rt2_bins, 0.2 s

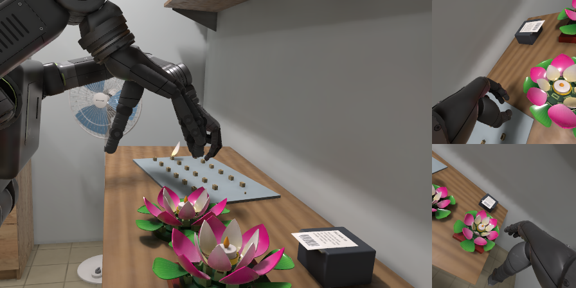R 329 -462 302, 0 0 -100, 100 0 0, 96, tips 15 -12 123, 21 106 124, 4 106 125, -13 107 122, -28 104 102. L 517 39 167, -8 5 -100, -91 39 9, 20, tips 15 -29 124, 23 -64 126, 6 -64 125, -10 -40 66, -21 -39 59. Base. Camera 270 -1016 425, 26 94 -21, 97 -25 6

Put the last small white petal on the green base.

0 128 128 128 128 128 128 0 128 128 128 128 128 128 128 128 128 128 128 128 128 128 128 132 175 128 128 128 142 202 128 128 128 128 128 128 128 128 128 128 128 128 128 128 128 128 128 128
